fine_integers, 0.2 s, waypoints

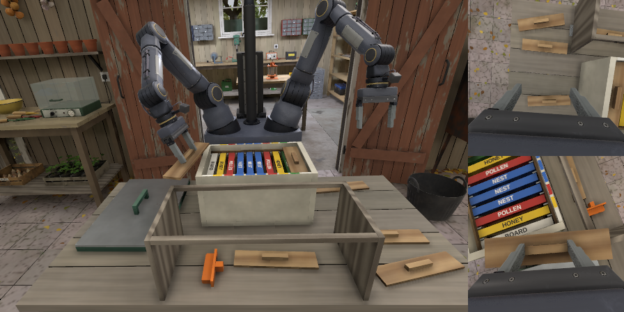R 457 -233 277, 5 41 -91, 97 -24 -5, 79. L 407 411 341, 26 0 -97, 0 -100 0, 92. Base. Camera 1251 -23 639, -90 -6 -43, -4 100 -5
45691,-23335,27703,-22242,-17252,-4295,7893,40678,41105,34102,31147,69,4094,9194,0,0,0

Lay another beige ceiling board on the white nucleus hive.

41426,-19055,27444,-20956,-18535,-3862,6895,40679,41086,34118,31146,69,4102,9194,-9,6,0
